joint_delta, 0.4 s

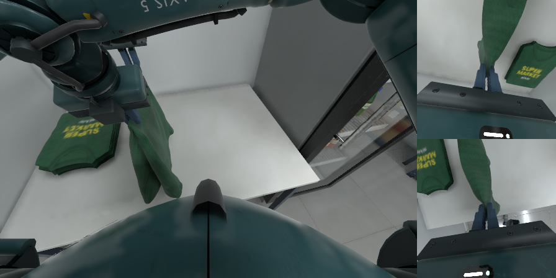R joints 121 -11 -92 94 -84 83 92, 349 160 1173, 40 7 -91, 23 -97 3, 6. L joints 98 35 -78 77 90 -104 55, 551 212 1173, 8 -1 -100, -23 97 -3, 6. Torso joints 471. Base. Head 0 50. Camera 106 1 1394, 64 0 -77, 0 -100 0

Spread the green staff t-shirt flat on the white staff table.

R498448504442497495500499 L500539499513498490473500 T501 B500500500
